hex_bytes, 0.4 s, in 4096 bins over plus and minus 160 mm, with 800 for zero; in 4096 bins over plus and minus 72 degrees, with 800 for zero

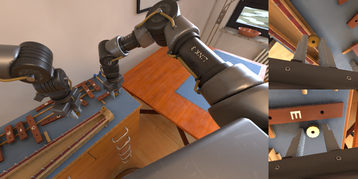R -110 548 436, 0 100 -1, 63 1 78, 36. L -257 468 258, 0 100 1, 17 -1 99, 22. Base. Camera 1522, 0 76 65, 100 0 0

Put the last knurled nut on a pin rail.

7FC7F879D7F7807801FF8A984C77FB805803365FFA800800800
